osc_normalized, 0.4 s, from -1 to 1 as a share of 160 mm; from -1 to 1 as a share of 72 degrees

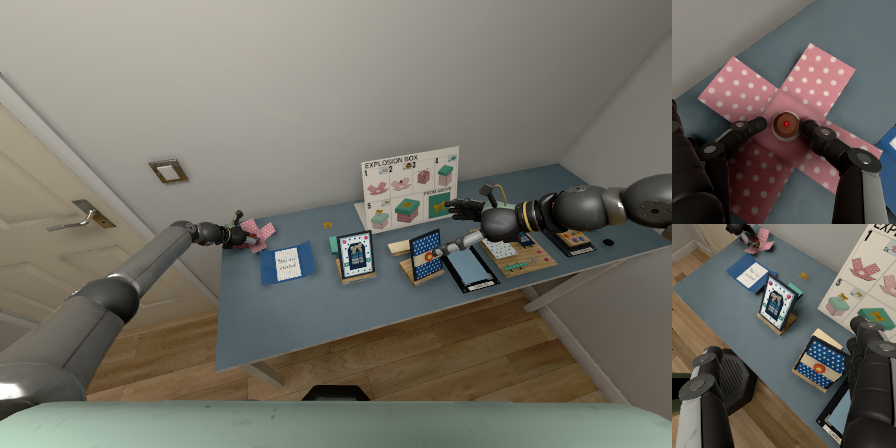R 490 -272 347, 37 61 -70, 86 -51 1, 126, tips 0 -75 145, 23 74 147, 0 74 147, -23 74 147. L 712 348 19, 55 -28 -79, -49 -87 -3, 35, tips 0 27 144, 23 -101 130, 0 -25 146, -23 -97 134. Base. Head 0 50. Camera 131 -1 798, 64 0 -77, 0 -100 0

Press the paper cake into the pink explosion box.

[0.000, 0.000, 0.000, 0.000, 0.000, 0.000, -1.00, 0.000, 0.000, 0.000, 0.000, 0.000, 0.000, 0.000, 0.000, 0.000, 0.000, 0.000, 0.000, 0.000, 0.003, 0.013, 0.000, 0.000, 0.000, 0.64, 0.000, -0.050, 0.000, 0.000, 0.000, 0.000, 0.000, 0.009, 0.001, 0.000, 0.000, 0.000, 0.000, 0.000, 0.000, 0.000, 0.000]
